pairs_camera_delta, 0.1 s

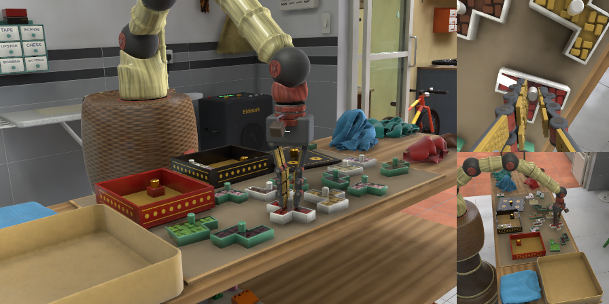R 135 96 1004, 4 97 24, 92 6 -39, 14. Base. Camera 398, -4 -97 -24

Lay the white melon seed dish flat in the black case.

position x=-1 y=-20 z=-6 grip=-14
